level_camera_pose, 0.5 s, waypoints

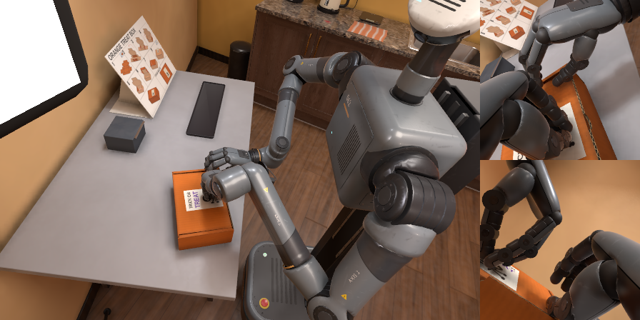R -6 704 594, -78 60 -19, -58 -80 -14, 16, tips 17 32 123, 25 64 125, 6 64 125, -14 64 121. L 14 711 506, -1 100 0, 39 0 -92, 0, tips 17 -40 122, 24 -51 125, 6 -51 124, -13 -52 121. Base. Camera 804, 9 73 68, 99 -12 0
R498676398422560481442420486016t500500500i500500500m500500500r500500500 L503678377499600500539500408000t500500500i500500500m500500500r500500500 B500500500

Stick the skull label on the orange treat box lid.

R498679399423561482441421485048t500468502 L504679376500600499539500408007t500510501i501490501m500491501r499491500
